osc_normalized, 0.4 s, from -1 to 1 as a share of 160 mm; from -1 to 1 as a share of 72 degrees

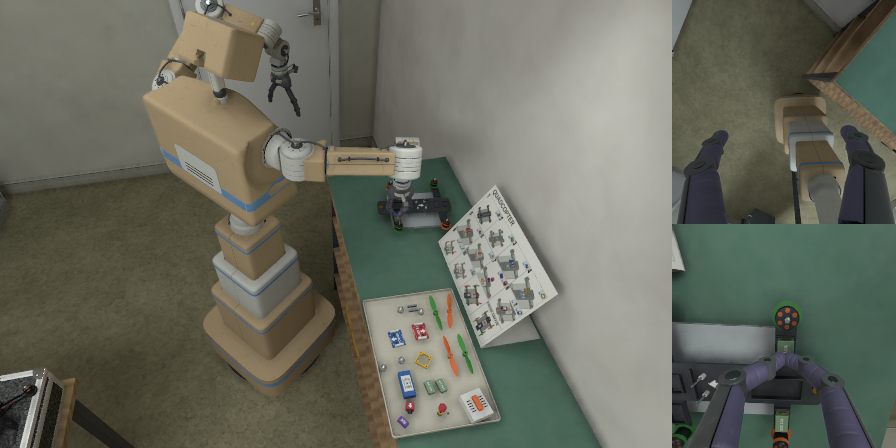R 370 -419 63, 0 0 -100, -69 73 0, 0, tips 0 -5 145, 0 5 146. L 383 144 280, 0 0 -100, 0 -100 0, 126, tips 0 75 146, 0 -74 147. Base. Camera -632 -974 1293, 50 43 -75, 64 -77 -1

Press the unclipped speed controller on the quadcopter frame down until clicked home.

[-0.005, 0.005, 0.127, 0.000, 0.000, 0.000, 0.69, 0.000, -0.197, 0.069, 0.000, 0.251, 0.107, 0.000, 0.000, 0.000, 0.000, 0.000, 0.000, -1.00, 0.000, 0.000, 0.000, 0.000, 0.000, 0.000, 0.000, 0.000, 0.000]
